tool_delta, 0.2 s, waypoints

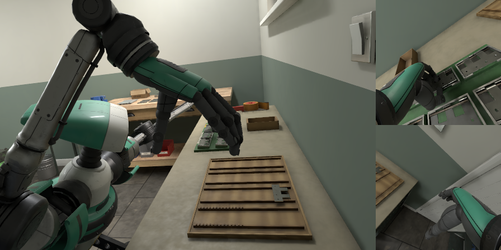R -7 130 386, -1 100 0, 98 1 -17, 96, tips 15 -12 123, 21 106 124, 4 106 125, -13 107 122, -28 104 102. L 127 425 1397, 3 99 -12, -98 5 18, 9, tips 18 -30 106, 18 -63 108, 7 -44 64, -10 -43 57, -22 -42 52. Base. Camera 1304, -3 25 97, 99 13 0

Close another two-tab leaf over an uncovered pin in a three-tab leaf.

R500500500 L500501504500500500496t500498499i500504498m500500501r500500500l500500500 B500500500
